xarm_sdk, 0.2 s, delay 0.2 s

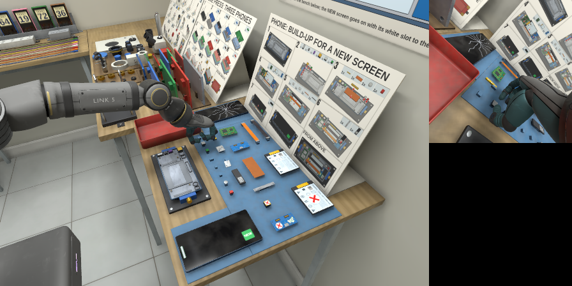R 534 318 17, 0 0 -100, 99 -10 0, 6, tips 14 26 90, 15 53 91, 5 36 62. Base. Camera 366 -216 508, 26 70 -66, 92 -39 -5
arm.set_servo_cartesian([533.6, 317.9, 17.0, -179.8, 0.3, 84.2])
arm.set_gripper_position(62)
arm.move_thumb(14.4, 25.9, 90.3)
arm.move_index(14.9, 52.6, 91.4)
arm.move_middle(5.2, 36.3, 62.3)
base.move(0.0, 0.0, 0.0)

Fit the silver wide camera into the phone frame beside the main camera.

arm.set_servo_cartesian([535.7, 320.6, 8.5, -179.8, 0.2, 84.2])
arm.set_gripper_position(59)
arm.move_thumb(14.5, 25.8, 90.3)
arm.move_index(14.8, 53.3, 91.3)
arm.move_middle(5.1, 36.3, 62.5)
base.move(0.0, 0.2, 0.0)
